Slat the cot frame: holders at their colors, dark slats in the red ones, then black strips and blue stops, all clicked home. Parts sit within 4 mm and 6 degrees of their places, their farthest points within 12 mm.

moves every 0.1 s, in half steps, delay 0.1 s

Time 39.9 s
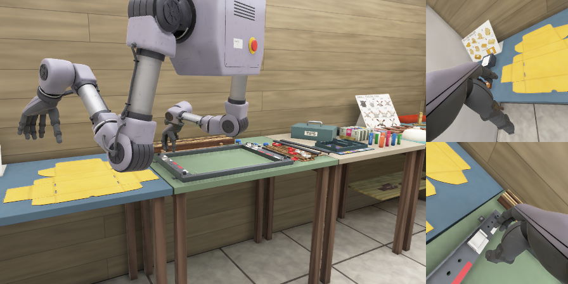C513 R447595637502600497435504576054t515513624i524582626m505583626r489540566l473538559e522552563 L374551491500600500584500446096t515512623i526395624m505394625r484394622l460398603e450551445

R505498598504468504500
R505500598504466504500
R505498600504466506500
R507498598504468506500
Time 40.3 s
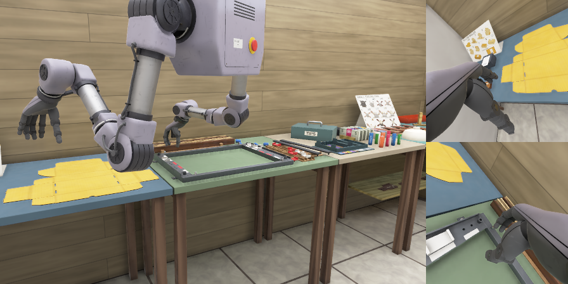C513 R448594658500600499418501558053t515513624i524581625m505581625r489540566l473538559e525546584 L374551491500600500584500446096t515512623i526395624m505394625r484394622l460398603e450551445

R505500590504470504500
R504500572504476504500
R501500550502482504500
R501502522
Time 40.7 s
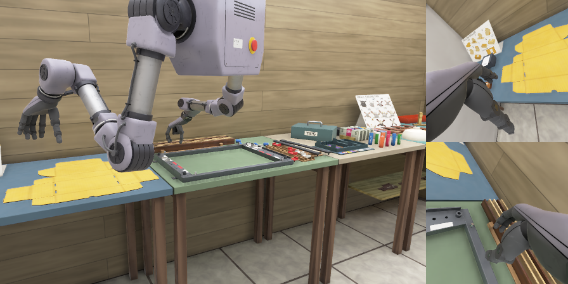C513 R449594675496600501409496541053t515513624i524581625m505581625r489540566l473538559e520536600 L374551491500600500584500446096t515512623i526395624m505394625r484394622l460398603e450551445

R500500506
hold
hold
R500500500 B500499499
B499493492
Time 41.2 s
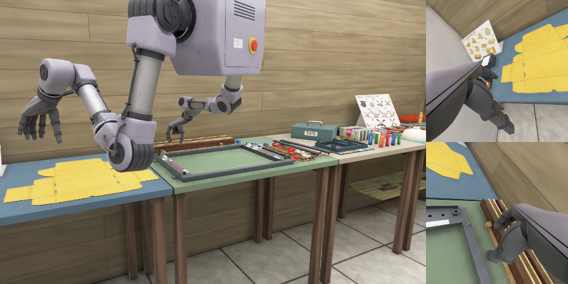C513 R449594677496600501408496539053t515513624i524581625m505581625r489540566l473538559e518534602 L374551491500600500584500446096t515512623i526395624m505394625r484394622l460398603e450551445

B498482479
B496469464
B494457451
B492447439
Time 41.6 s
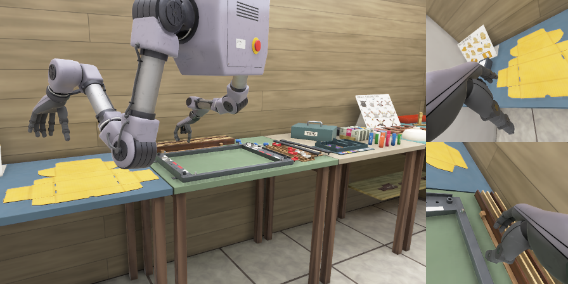C513 R463594685496600501410496544053t515513624i524581625m505581625r489540566l473538559e528534607 L378551503500600500581500441096t515512623i526395624m505394625r484394622l460398603e451551453

B490440431
B489436427
B489436425
B489438427
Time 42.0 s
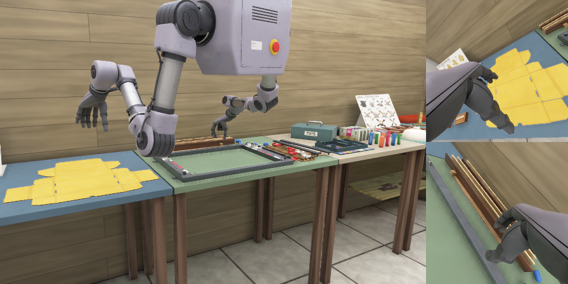C513 R518594707496600502420496560053t515513624i524581625m505581625r489540566l473538559e567534618 L399551546500600500568500427096t515512623i526395624m505394625r484394622l460398603e461551483

B490441431
B492449441
B494459452
B496471466
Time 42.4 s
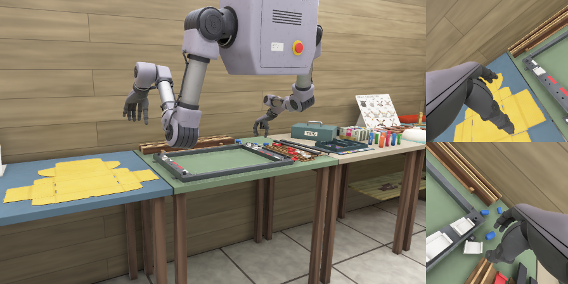C513 R579594718497600503434496575053t515513624i524581625m505581625r489540566l473538559e607534621 L429551584500600500552500415096t515512623i526395624m505394625r484394622l460398603e477551510

B498483480
hold
hold
hold
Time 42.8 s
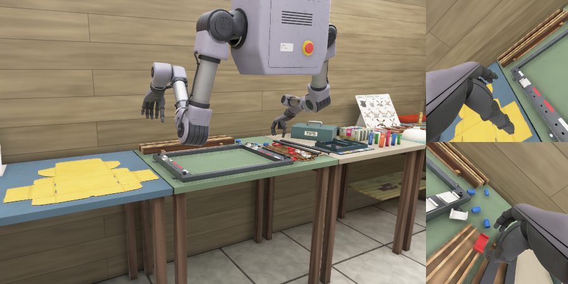C513 R599594719497600503439496579053t515513624i524581625m505581625r489540566l473538559e621534620 L441551595500600500546500411096t515512623i526395624m505394625r484394622l460398603e484551518

hold
hold
hold
hold
hold
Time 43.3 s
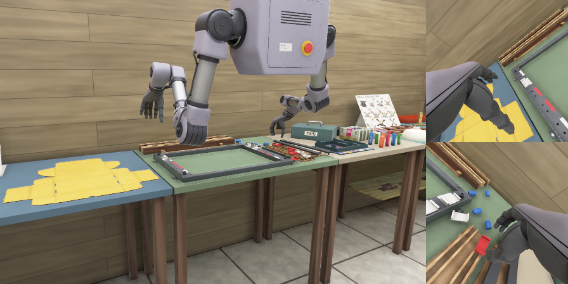C513 R598594719497600503439496579053t515513624i524581625m505581625r489540566l473538559e621534620 L440551595500600500546500411096t515512623i526395624m505394625r484394622l460398603e483551517

hold
hold
hold
R498500500
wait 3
R498508498
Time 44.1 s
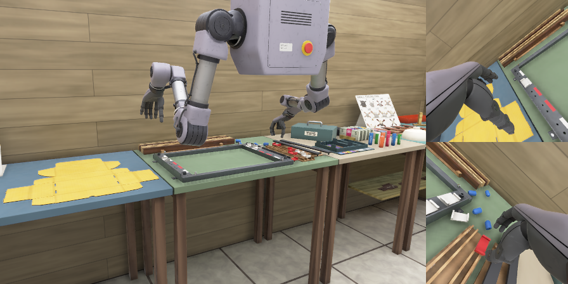C513 R598594719497600503439496579053t515513624i524581625m505581625r489540566l473538559e620534620 L440551595500600500546500411096t515512623i526395624m505394625r484394622l460398603e483551517

R496518496
R496532496
R496542496502500498500
R496544496
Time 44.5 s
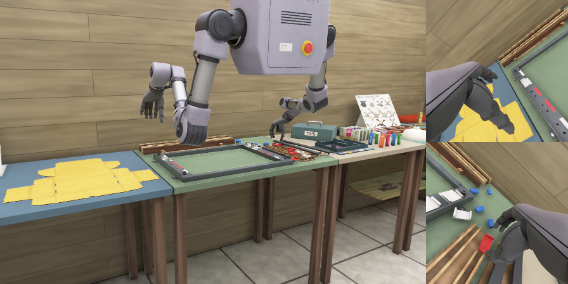C513 R597599718497600503439496579053t515513624i524581625m505581625r489540566l473538559e619534620 L440551595500600500546500411096t515512623i526395624m505394625r484394622l460398603e483551517

R496542496
R498530500
R498518502
hold
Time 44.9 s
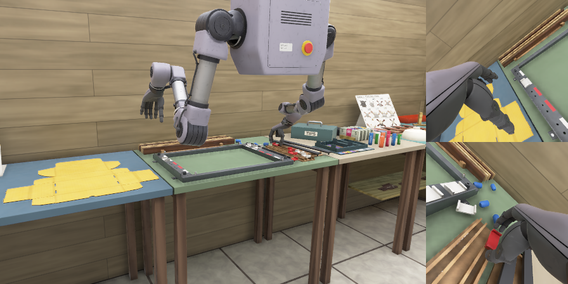C513 R596606718498600503439496579053t515513624i524581625m505581625r489540566l473538559e615534621 L440551595500600500546500411096t515512623i526395624m505394625r484394622l460398603e483551517

R500504498
hold
Rt500501500
Rt500502500i500498500m500498500
Rt500505500i500495500m500495500
Rm500495500
Ri500495500m500495500
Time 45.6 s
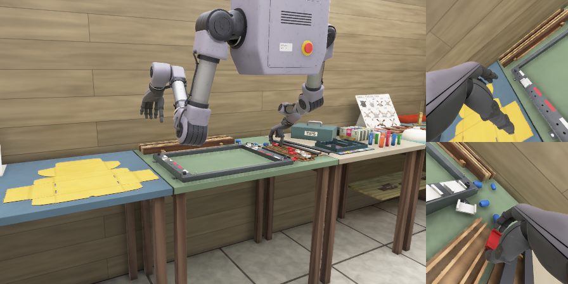C513 R596607718498600503439496579051t515513624i523579625m505579625r489540566l473538559e615534622 L440551595500600500546500411096t515512623i526395624m505394625r484394622l460398603e483551517

Rt500505500i500495500m500495500
Rt500505500m500495500
Rt500500499i500501500m500495500
Rt501517498i500493499m500494498r500500499l500500499
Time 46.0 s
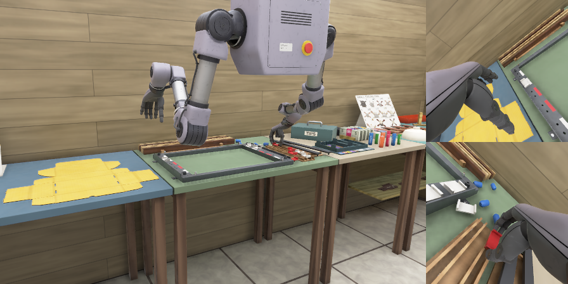C513 R596607718498600503439496579044t515514625i523573625m505573625r489540566l473538559e615534622 L440551595500600500546500411096t515512623i526395624m505394625r484394622l460398603e483551517

Rt502534492i499485497m500486495r500500497l500500497
Rt504546484i498479494m500480492
R500502498m500480492r500500497l500500498
R500492498t505546483i498477493m500477491r500500497l500500498
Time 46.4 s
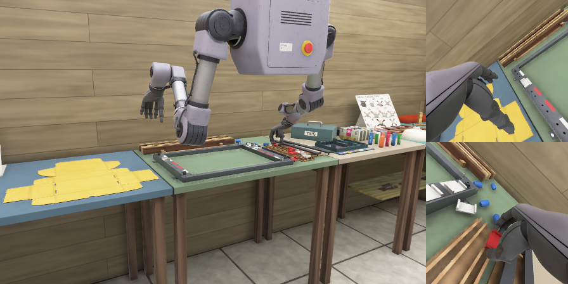C513 R596607718498600503439496579040t515517624i523572625m505572625r489540564l473538557e615534622 L440551595500600500546500411096t515512623i526395624m505394625r484394622l460398603e483551517

R498478498i498476493l500500498
R494452492r500500497l500500498
R489434479500502500500
R474438455500506500500t507546482i498477493r500501497l500501498
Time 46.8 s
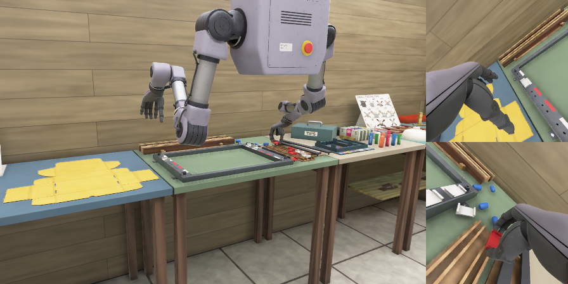C513 R596602717498600504439496579039t513517625i523572625m505572625r489540560l473538554e617535619 L440551595500600500546500411096t515512623i526395624m505394625r484394622l460398603e483551517

R459456432500508500500
R446478413498510502500
R447494409498512502500r500501498l500501498
R445500409498512500500
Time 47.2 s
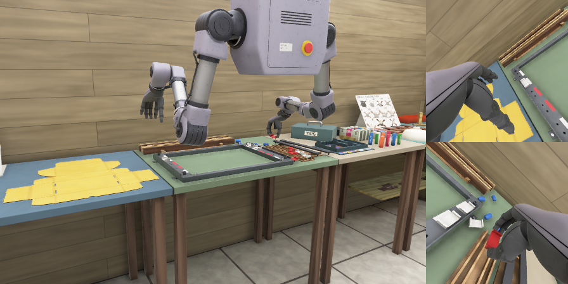C513 R588592704498600504443496582039t514517624i523572625m505572625r488541557l473539553e623542605 L440551595500600500546500411096t515512623i526395624m505394625r484394622l460398603e483551517

R447506409498512500500
R448520415500510502500
R454534422500508500500
R467538446500506500500
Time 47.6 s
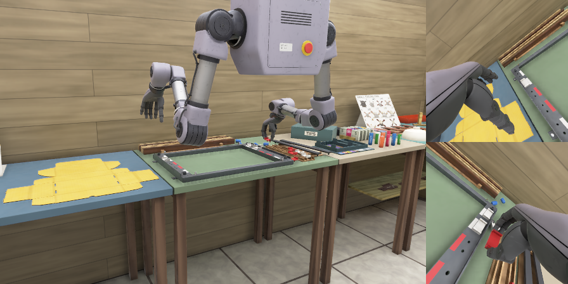C513 R577593686498600504451496587039t514517624i523572625m505572625r488542556l472540551e617550587 L440551595500600500546500411096t515512623i526395624m505394625r484394622l460398603e483551518

R480534469498504500500
R493522490
hold
hold
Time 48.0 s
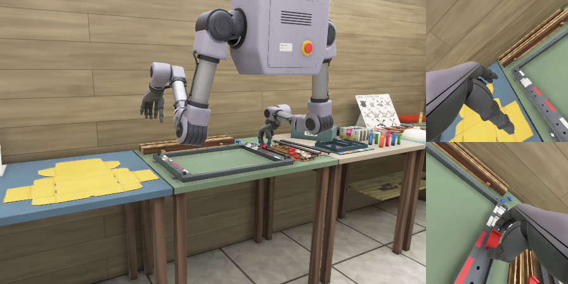C513 R572600677499600503454497589039t514517624i523572625m505572625r488542556l472540551e611552579 L440551595500600500546500411096t515512623i526395624m505394625r484394622l460398603e483551518

hold
Rt508546482r500501500l500501500
hold
hold
